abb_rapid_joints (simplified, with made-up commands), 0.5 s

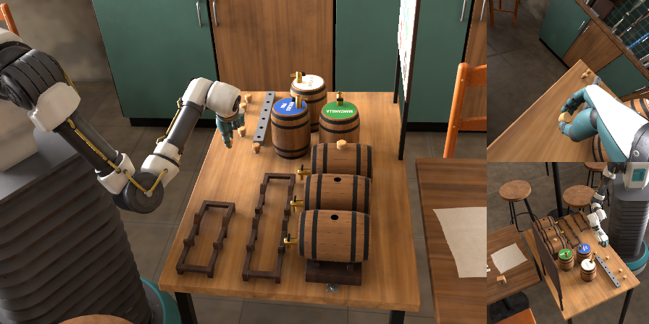R joints 13 23 110 44 -86 -27, 473 -259 59, 0 0 -100, 76 65 0, 17, tips 15 29 124, 24 60 125, 6 62 124, -10 41 58, -21 41 52. Torso joints 318. Base. Camera -405 -1150 918, 58 55 -60, 63 -77 -10
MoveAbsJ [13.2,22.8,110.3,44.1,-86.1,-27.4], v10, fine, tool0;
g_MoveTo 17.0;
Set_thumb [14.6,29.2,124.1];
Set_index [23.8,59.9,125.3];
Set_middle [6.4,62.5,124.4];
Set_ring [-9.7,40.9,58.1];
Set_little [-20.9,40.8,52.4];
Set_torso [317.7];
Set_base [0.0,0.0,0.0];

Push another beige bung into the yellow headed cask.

MoveAbsJ [12.8,46.8,107.5,64.6,-79.1,-21.3], v300, fine, tool0;
g_MoveTo 2.1;
Set_thumb [16.0,38.4,121.7];
Set_index [22.7,54.1,123.6];
Set_middle [6.4,58.4,122.8];
Set_ring [-10.7,42.4,56.3];
Set_little [-22.2,42.2,50.6];
Set_base [0.1,-0.1,0.0];
